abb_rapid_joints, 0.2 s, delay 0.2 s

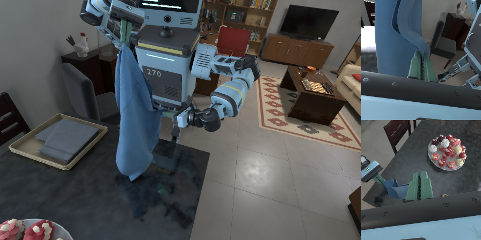R joints 146 12 -85 78 -89 78 26, 524 34 1426, 69 28 -66, 59 -75 30, 3. L joints -47 135 39 83 16 73 -117, 490 190 1138, -20 -94 -28, -97 22 -6, 4. Torso joints 484. Base. Camera 1115 421 1610, -77 -20 -60, -32 94 10
T_ROB_R: MoveAbsJ [146.2,11.8,-84.8,77.6,-89.3,78.0,26.2], vmax, fine, tool0;
T_ROB_R: g_MoveTo 3.1;
T_ROB_L: MoveAbsJ [-47.0,135.3,38.9,83.1,15.6,72.9,-116.5], vmax, fine, tool0;
T_ROB_L: g_MoveTo 3.9;
Set_torso [483.9];
Set_base [0.0,0.0,0.0];

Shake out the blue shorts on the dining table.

T_ROB_R: MoveAbsJ [142.7,18.1,-81.8,80.5,-84.3,78.5,11.6], vmax, fine, tool0;
T_ROB_R: g_MoveTo 0.0;
T_ROB_L: MoveAbsJ [-34.2,133.1,34.2,87.2,9.2,68.5,-109.3], vmax, fine, tool0;
T_ROB_L: g_MoveTo 6.0;
Set_torso [486.5];
Set_base [0.0,0.2,0.0];
